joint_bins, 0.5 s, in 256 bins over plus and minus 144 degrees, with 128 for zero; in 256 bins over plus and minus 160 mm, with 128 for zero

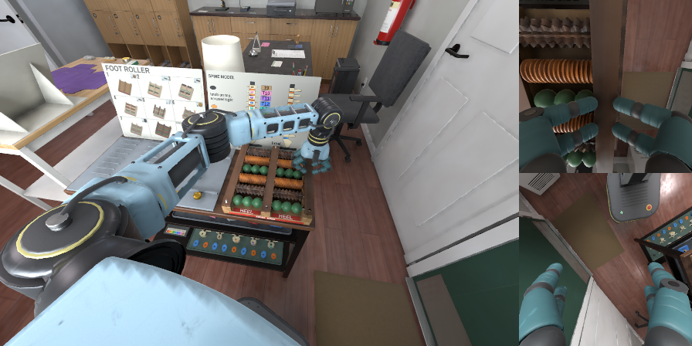R joints 122 84 -91 132 114 -110 -29, 316 -302 263, 0 0 -100, 16 99 0, 112, tips 19 -66 131, 19 66 131, -19 66 131, -19 -66 131. L joints 79 23 -81 66 -101 90 -24, 574 135 67, -1 0 -100, 41 -91 0, 17, tips 19 16 109, 19 -17 110, -19 -17 109, -19 16 109. Torso joints 611. Base. Head 33 49. Camera 119 42 549, 55 36 -75, 55 -84 0

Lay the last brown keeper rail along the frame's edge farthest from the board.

128 128 128 128 128 128 128 255 128 128 128 128 128 128 128 128 128 128 128 128 127 128 127 127 127 127 128 4 128 128 128 128 128 128 128 128 128 128 128 128 128 128 128 128 128 128
